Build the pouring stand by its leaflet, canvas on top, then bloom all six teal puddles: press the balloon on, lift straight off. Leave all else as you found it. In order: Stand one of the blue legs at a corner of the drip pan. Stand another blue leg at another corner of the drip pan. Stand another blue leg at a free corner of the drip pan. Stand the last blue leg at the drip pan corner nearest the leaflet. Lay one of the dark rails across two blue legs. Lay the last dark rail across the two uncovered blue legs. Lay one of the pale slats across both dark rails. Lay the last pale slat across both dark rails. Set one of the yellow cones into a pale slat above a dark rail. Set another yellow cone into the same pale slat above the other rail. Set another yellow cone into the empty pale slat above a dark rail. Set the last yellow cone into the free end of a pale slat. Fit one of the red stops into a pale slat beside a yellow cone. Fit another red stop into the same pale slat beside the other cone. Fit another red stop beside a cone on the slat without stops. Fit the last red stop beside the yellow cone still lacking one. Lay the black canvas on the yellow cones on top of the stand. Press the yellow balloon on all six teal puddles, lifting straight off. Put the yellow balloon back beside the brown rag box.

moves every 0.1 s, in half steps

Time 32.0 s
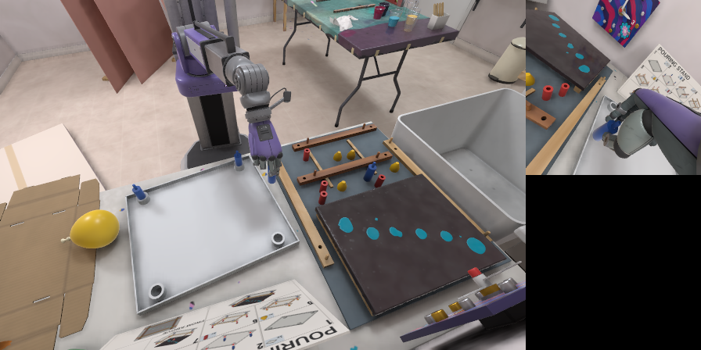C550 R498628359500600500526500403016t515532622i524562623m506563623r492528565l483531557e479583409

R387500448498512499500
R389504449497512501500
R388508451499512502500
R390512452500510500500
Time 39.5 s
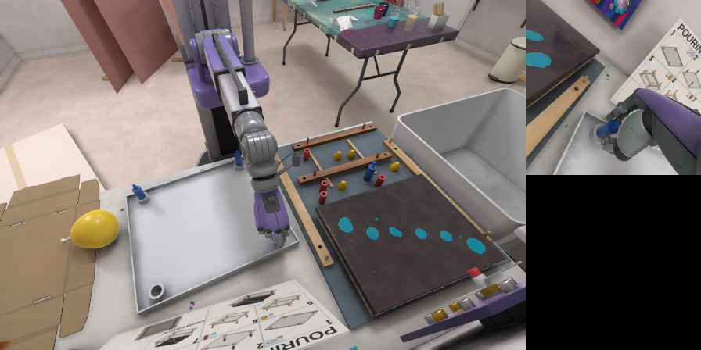C550 R504647323500600500524500403027t514526622i524568624m507568623r492529566l483531557e486599373

Rt500492500i500508499m500508500l500500506
Rm500505500r500502506l500502508
Rr500501503
Rt501499500i500501500r500501503l500501505
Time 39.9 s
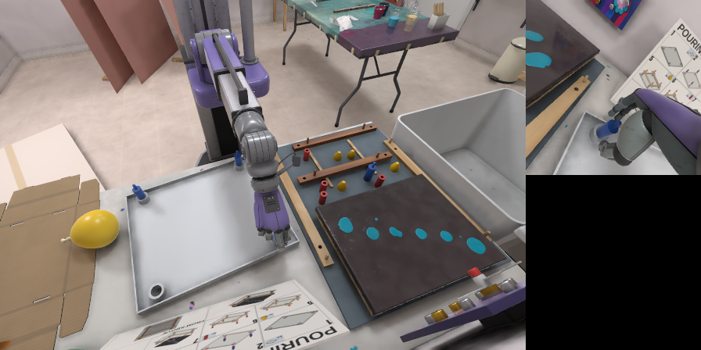C550 R504647323500600500524500403046t514517622i524577623m507578623r492531576l483531567e486599373

hold
Rl500501502
hold
R499496502
hold
R499494502l500500501
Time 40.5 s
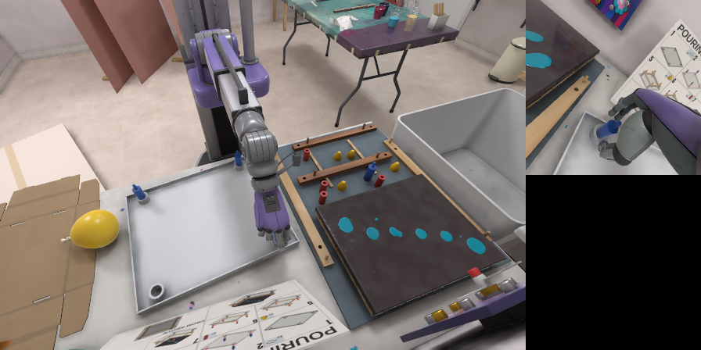C550 R504647323500600500524500403046t515517622i524578623m507578623r491532578l482532570e486599373

R497492501
R499486502
R501478503
R511466509500502500500
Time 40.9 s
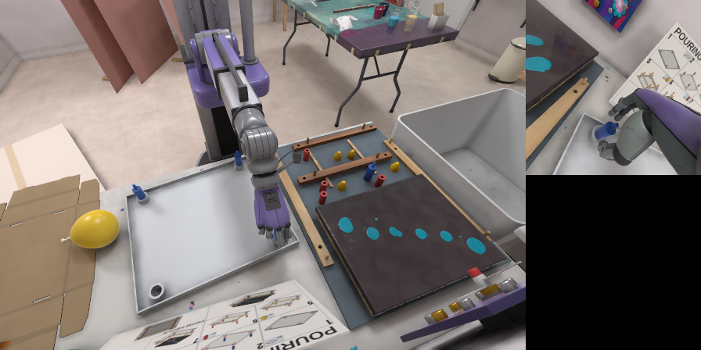C550 R504644323500600500524500403046t515517622i524578623m507578623r491532578l482532570e487597373

R527456519500508500500
R548454533500512500500
R567458546500518500500
R580466557500522500500
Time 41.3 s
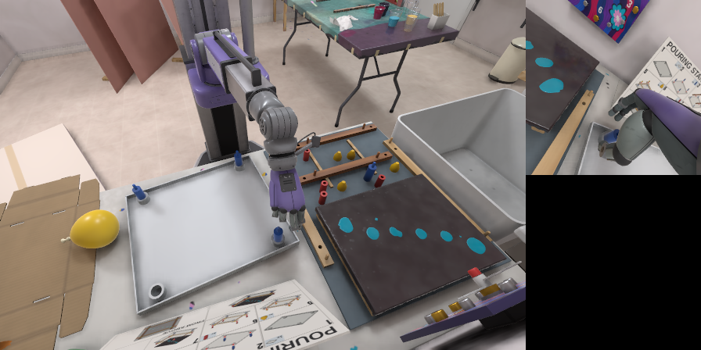C550 R515636330500600500514500401046t515517622i524578623m507578623r491532578l482532570e496590379

R588474563500524500500
R592480564500524500500
R592482562500524500500
R591484562501524498500
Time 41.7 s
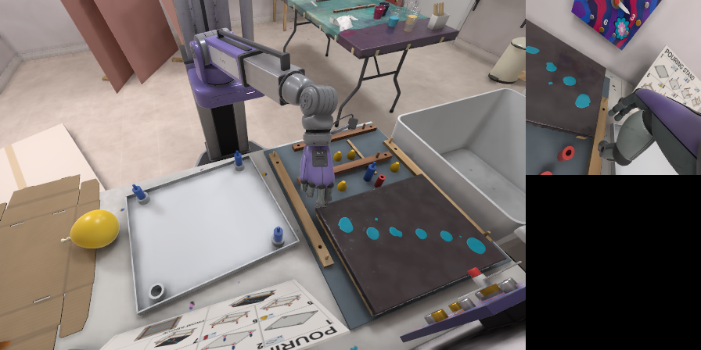C550 R533632343500600499497499400046t515517622i524578623m507578623r491532578l482532570e515586391

R591486562501524498500
R592486564500524500500
R592486562500524500500
R591488562502524501500
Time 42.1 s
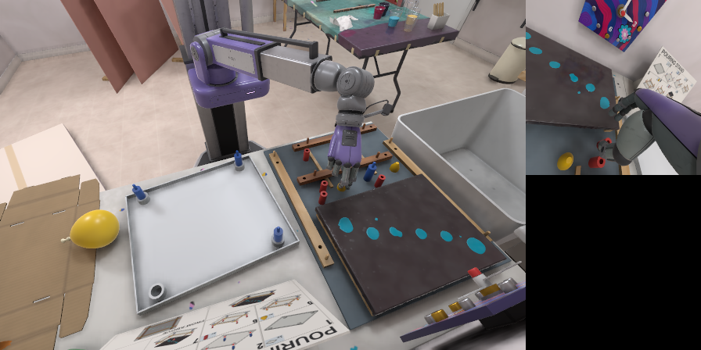C550 R551630356500600499480499402046t515517622i524578623m507578623r491532578l482532570e535584402

R591490562503526499500
R590492563501526498500
R590494563500524500500
R581504557500522500500
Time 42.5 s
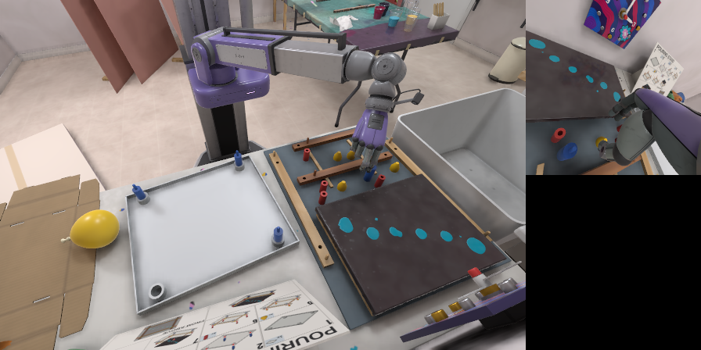C550 R567629367500600499465499406046t515517622i524578623m507578623r491532578l482532570e555583411

R569514547502518501500
R545522532501512498500
R525522518501506498500
R507518508
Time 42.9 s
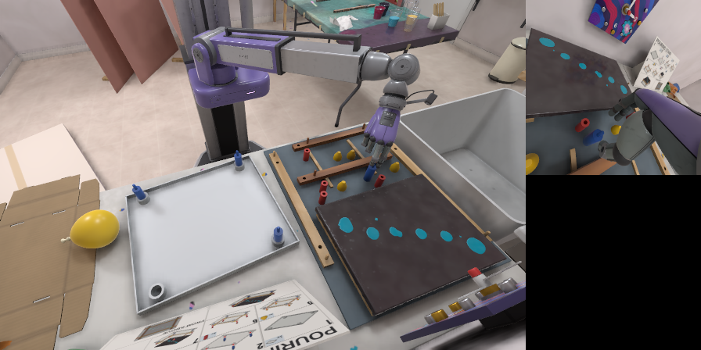C550 R578633374500600499456499410046t515517622i524578623m507578623r491532578l482532570e567586417

R501508503
hold
hold
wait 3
R496496498
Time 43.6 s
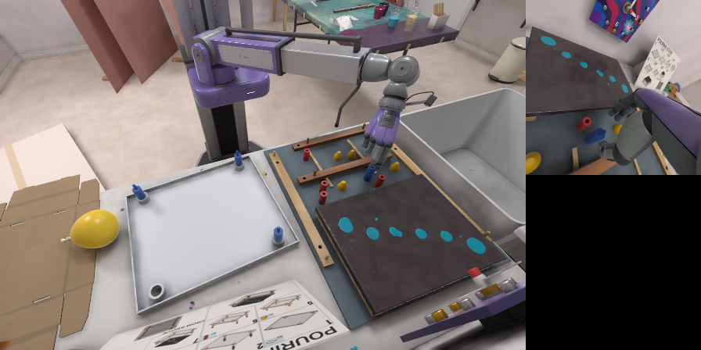C550 R578634374500600500456500410046t515517622i524578623m507578623r491532578l482532570e567587417

hold
hold
hold
R497516503t500503500i500497500m500496500
R497532503t500507500i500493500m500493500
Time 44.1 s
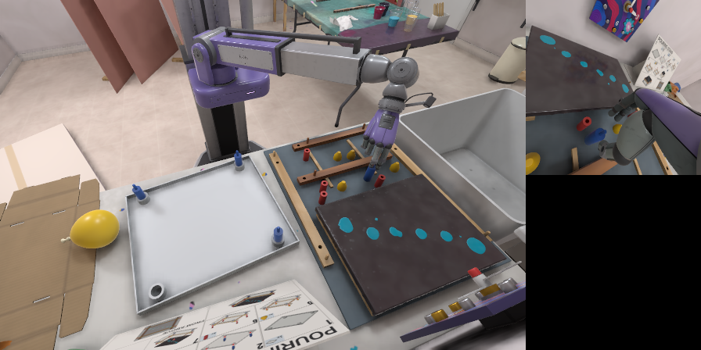C550 R578636374500600500456500410043t515518622i524577623m507576623r491532578l482532570e567588416

R497544501t500510500i500490500m500490500
R499544502t500511500i500489500m500489500
R497538501t500510500i500489500m500494500
R497526501t500505500i500495500m500495500
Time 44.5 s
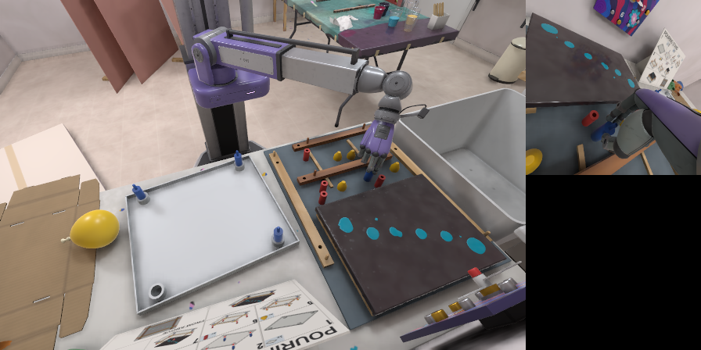C550 R578645374500600500456500410020t515530622i524564623m507565623r491532578l482532570e567596417

R497516501t500501500i500496500m500496500
R497508501t500505498m500496499r500499499
Rt501513495i499494498m499495497r500499496l501500497
Rt502518493i498493498m499493496l502499496
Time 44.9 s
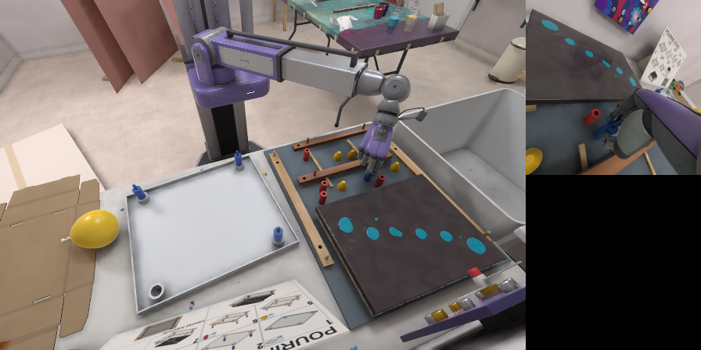C550 R578646374500600500456500410017t515531621i524563623m506563623r491531576l482532568e567598417

R499500502502500501500i498492498r500499496
R497496501t501511497i499493499m500494499r500499496l502499496
R496486498m500494498r500499496l501499496
R491474496r500499496l501499496
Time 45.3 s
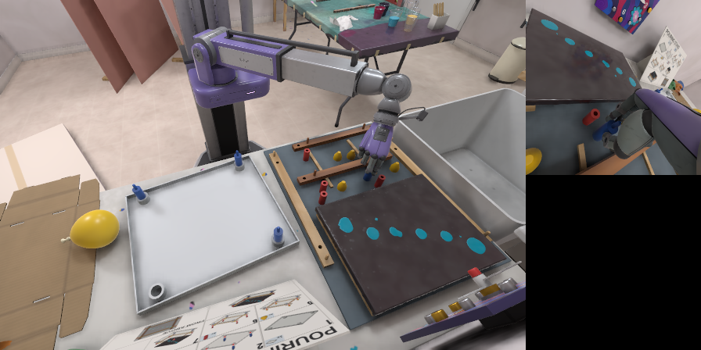C550 R578645374500600500456500410017t515531622i524562623m506563623r492530572l483530563e567597416

R475458488r500499496l501500496
R453450478498498499500i499495499m500495498r500499496
R428450465500496500500r500499496l500500498
R411456455500494500500r500499496l500500498
